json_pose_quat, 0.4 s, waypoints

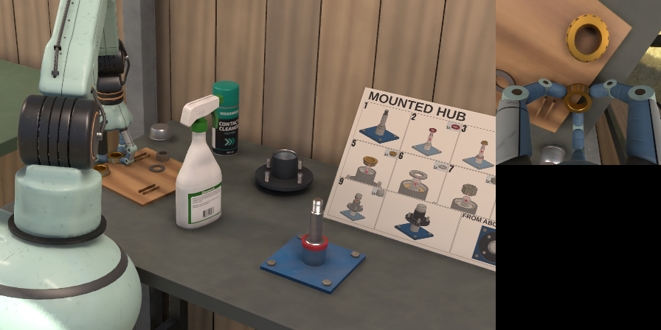R 416 280 6, -1 -6 -100, 16 99 -6, 40, tips 0 -29 133, 24 14 133, -24 14 133. Base. Camera -923 -937 856, 76 48 -43, 54 -84 2
{"arm": {"position": [0.416, 0.280, 0.006], "rotation": [0.005, -0.079, -0.996, 0.031], "gripper": 0.040, "thumb": [0.000, -0.029, 0.133], "index": [0.024, 0.014, 0.133], "middle": [-0.024, 0.014, 0.133]}, "base": [0.000, 0.000, 0.000]}

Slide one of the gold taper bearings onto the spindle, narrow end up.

{"arm": {"position": [0.416, 0.280, 0.005], "gripper": 0.024, "thumb": [0.000, -0.028, 0.132], "index": [0.018, 0.011, 0.130], "middle": [-0.018, 0.011, 0.130]}}
